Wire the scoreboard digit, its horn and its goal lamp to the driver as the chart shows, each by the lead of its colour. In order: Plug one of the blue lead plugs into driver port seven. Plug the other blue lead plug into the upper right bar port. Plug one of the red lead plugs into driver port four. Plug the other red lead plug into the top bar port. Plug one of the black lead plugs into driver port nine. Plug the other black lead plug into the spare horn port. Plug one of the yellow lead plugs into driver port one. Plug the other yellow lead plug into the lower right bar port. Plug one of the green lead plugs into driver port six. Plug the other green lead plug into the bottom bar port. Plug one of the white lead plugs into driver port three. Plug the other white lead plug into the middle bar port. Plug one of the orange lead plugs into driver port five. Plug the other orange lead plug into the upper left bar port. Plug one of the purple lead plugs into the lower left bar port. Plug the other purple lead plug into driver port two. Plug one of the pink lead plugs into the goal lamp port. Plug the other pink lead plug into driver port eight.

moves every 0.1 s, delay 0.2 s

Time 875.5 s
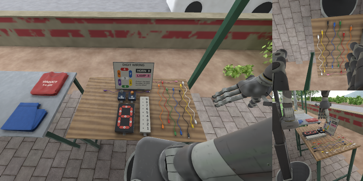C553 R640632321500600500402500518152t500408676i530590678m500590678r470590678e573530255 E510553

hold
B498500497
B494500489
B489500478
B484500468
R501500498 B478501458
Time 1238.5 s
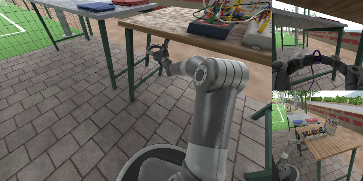C546 R538594449464484592593497536007t500483657i530625657m500514660r470619662e562550302 E517546

R499519457495498498500
R494521458495498498500
R490521459495498498500
R487522461495498498500
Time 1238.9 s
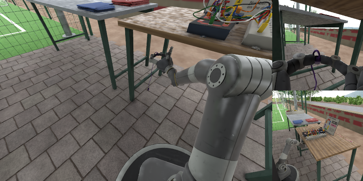C546 R539602430462490592593497538007t500483657i530625657m500514660r470619662e562543291 E517546

R484522462495498498500
R481521463495499498500
R476518464495499498500
R471517466495498497500
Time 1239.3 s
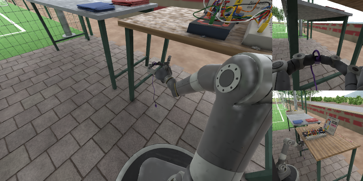C546 R533612413460498592592497540007t500483657i530625657m500514660r470619662e559538283 E517546

R467515469495498497500
R465512472495499498500
R460508476495499498500
R458506480495498498500
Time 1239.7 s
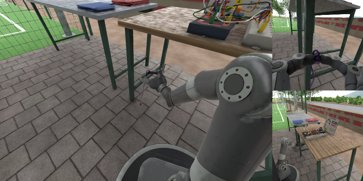C546 R520619398459506591591497541007t500483657i530625657m500514660r470619662e554535276 E517546

R456504486495498498500
R455503491495499497500
R453502494495499497500
R452501497495499498500
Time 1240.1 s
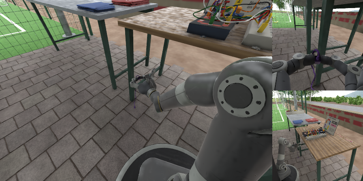C546 R501622390458514590590497543007t500483657i530625657m500514660r470619662e548533271 E517546

R453501499495499498500
R453500501496499497500e485502504
R456500502496499497500
R460499503496499498500
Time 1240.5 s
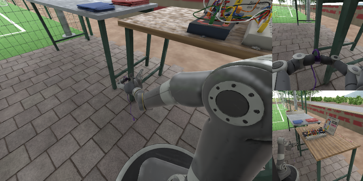C546 R480623389457522588590497544007t500483657i530625657m500514660r470619662e542534273 E517546

R466499504496499499500
R471499503497499499500
R477499503498499499500
R483500503498499499500
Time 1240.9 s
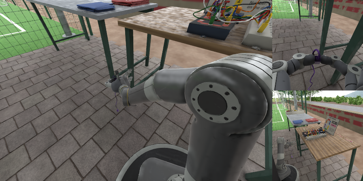C546 R463623391457529586589497546007t500483657i530625657m500514660r470619662e537535276 E517546

R491499502
R497499500
hold
hold
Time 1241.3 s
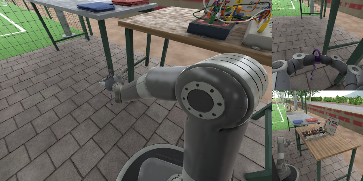C546 R456623392457531585588497547007t500483657i530625657m500514660r470619662e535536277 E517546

hold
hold
R500498500
R500494500e499494500
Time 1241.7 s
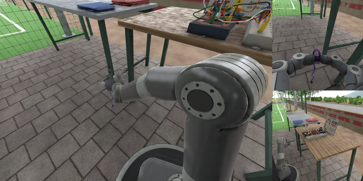C546 R456623392457531585588497547007t500483657i530625657m500514660r470619662e535536277 E517546

R500490500e499489500
R501488500e499487501
R501486500e500485500
R500482500e500482500
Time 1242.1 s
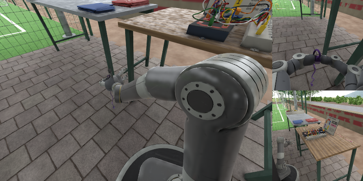C546 R456623392456531585588497547007t500483657i530625657m500514660r470619662e535535277 E517546

R500479500e500480500
R500477500e500479498
R500474500e501479496
R500477500e501480498
